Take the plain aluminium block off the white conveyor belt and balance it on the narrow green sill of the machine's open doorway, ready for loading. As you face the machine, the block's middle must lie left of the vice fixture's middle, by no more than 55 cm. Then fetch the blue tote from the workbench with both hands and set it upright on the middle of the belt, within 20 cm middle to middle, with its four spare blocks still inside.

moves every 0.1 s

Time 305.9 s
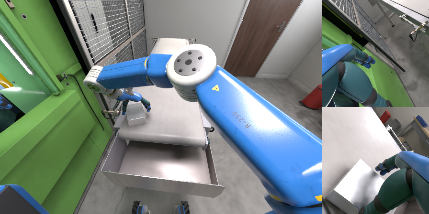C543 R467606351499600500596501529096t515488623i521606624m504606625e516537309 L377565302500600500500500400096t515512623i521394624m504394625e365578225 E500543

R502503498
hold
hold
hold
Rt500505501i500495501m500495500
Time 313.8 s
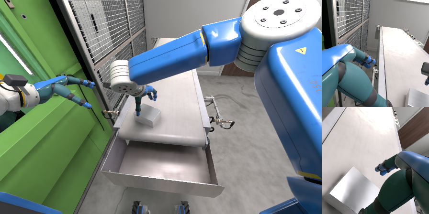C543 R481594348500600500547500588096t515488623i521604625m504606626e547518312 L433568335571564529529511405096t515512623i521394624m504394625e365583238 E500543

R502509501
R504518504499501500500
R504523504e496512505
R503523502e494510504
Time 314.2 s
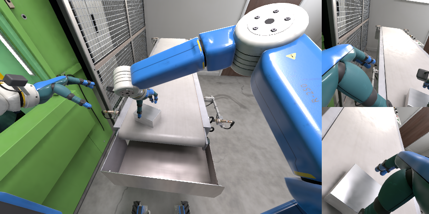C543 R481600349500600499548501588096t515488623i521604625m504606626e547522313 L433568335571564529529511405096t515512623i521394624m504394625e365583238 E500543

R500522497
R499518494
R499510495
hold
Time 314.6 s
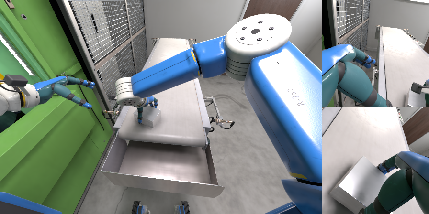C543 R481608348500600499548500588096t515488623i521604625m504606626e545525314 L433568335571564529529511405096t515512623i521394624m504394625e365583237 E500543

hold
Ri500501499
hold
Ri500502499
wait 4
Ri500503499
hold
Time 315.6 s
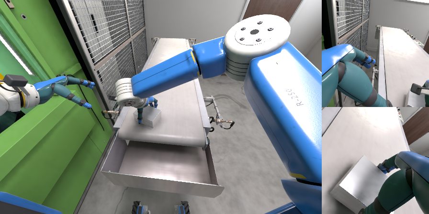C543 R481608348500600499548501588096t515488623i521606624m504606626e545525314 L433568335571564529529511405096t515512623i521394624m504394625e365583237 E500543

hold
Ri501500500
Rt500510502i500494502m500495500
hold
Rt500509501i500492501
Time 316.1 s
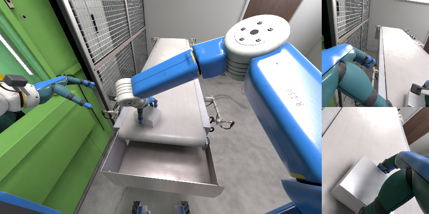C543 R481608348500600499548501588093t515495624i521604625m504603626e545525314 L433568335571564529529511405096t515512623i521394624m504394625e365583237 E500543

Rt500505500i500498501m500496500
Rt500504500m500496500
Rt500504500m500496500
Rt500505500i499500500m500496500
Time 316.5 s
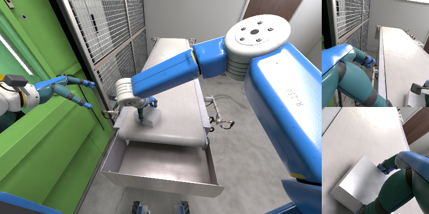C543 R481608348500600499548501588084t515502624i521604625m504597626e545525314 L433568335571564529529511405096t515512623i521394624m504394625e365583237 E500543

Rt500505500m500496500
Rt500502500i500499500m500499500
Rt500513501i500491503m500496500
Rt501524499i500483504m500491500
Rt501530498i499481504m500488500
hold
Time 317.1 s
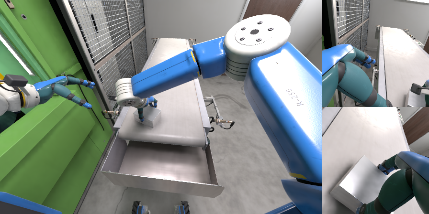C543 R481608348500600499548501588080t515503625i521601626m504596626e545525314 L433568335571564529529511405096t515512623i521394624m504394625e365583237 E500543

Rt501531497
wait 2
R501500498t501519500i500489503m500494500
R501500497501499500500t500503500i500498500m500499500
Rt500498500i500501500m500502500
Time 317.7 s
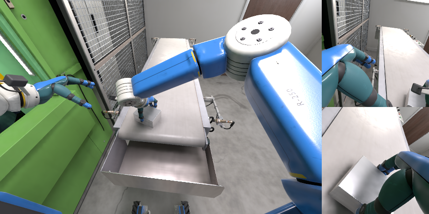C543 R481608349500600500548500588083t516501625i521602625m504596626e545525314 L433568335571564529529511405096t515512623i521394624m504394625e365583237 E500543

Rt500497500m500504500
Rt500490500i500501500m500509500
Rt500488498i500502499m500509499
Ri500502499
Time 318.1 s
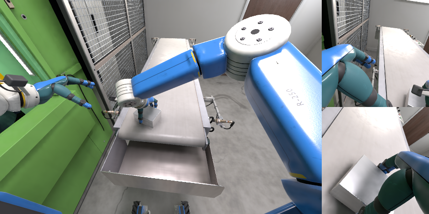C543 R481608348500600500547500588096t515491624i521604625m504605625e545525314 L433568335571564529529511405096t515512623i521394624m504394625e365583237 E500543

Ri500502499m500502500
R501499499
Rt500510501i500491501m500494500
Rm500495500
Rt500509501i500492501m500495500
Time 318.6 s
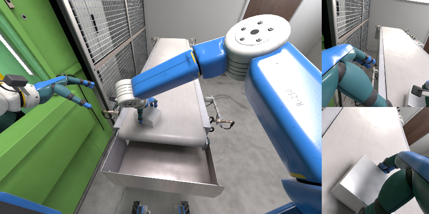C543 R481608348500600500547500588090t516496624i521599625m504602625e545525314 L433568335571564529529511405096t515512623i521394624m504394625e365583237 E500543

Rt500507501i500500501m500495500
Rt500507501m500495500
Rt500506500m500495500
Rt500499500m501500500
Rt500508500i499492501m500497500
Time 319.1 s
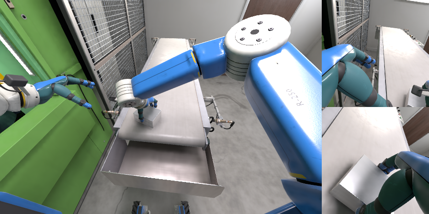C543 R481608348500600500547500588080t515503625i521599625m504598625e545525314 L433568335571564529529511405096t515512623i521394624m504394625e365583237 E500543

Rt500520500i499484502m500493500
Rt501530498i499479502m500489500
Rm500489500
Rt502530497i500481502m500488500
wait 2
R501486498 L500500499500500499500
R501473499 L499502500501500498500
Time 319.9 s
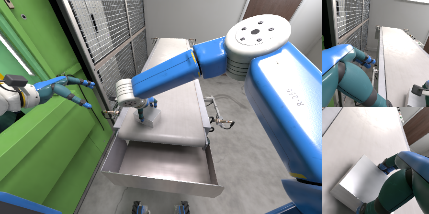C543 R481608348500600499547501588077t516504625i521597626m504597625e545525314 L433568335571564529529510405096t515512623i521394624m504394625e365583237 E500543

R502460500502497500500 L498504500501500497500
R505454501502493500500 L499504498501499497500
R510455500501488500500 L499504497501499497500
R513462502500484500500e526482491 L499504498501499497500
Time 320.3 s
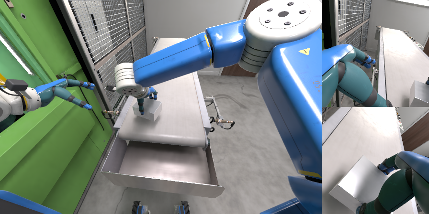C543 R483594348500600500539500592077t516504625i521596626m504596626e552518311 L432571335574560530530510405096t515512623i521394624m504394625e367587235 E500543

R515470504500482500500e528487492 L499504500501500497500
R513476504501482500500e527492493 L499504500501500498500
R511478503501485500500e523494494 L499503499501500498500
R508482501500489500500t500531496e516496495 L499502498
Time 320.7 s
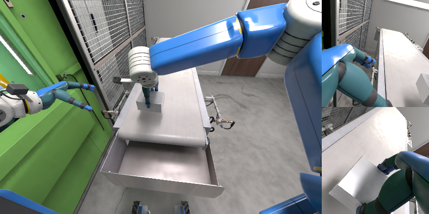C543 R487585350500600500517500599077t516504625i521596626m504596626e563514308 L431573336576557531531510405096t515512623i521394624m504394625e368590233 E500543

R505487499e508497497
R502492498501498500500e502499499 L500499498500500499500
Re499499500
hold
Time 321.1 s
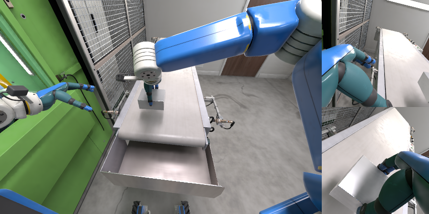C543 R488584351501600501511499599077t515504625i521596626m504596626e565513307 L430573336577556531531509405096t515512623i521394624m504394625e368591233 E500543

hold
hold
hold
R501494497 L502496496
L503495495
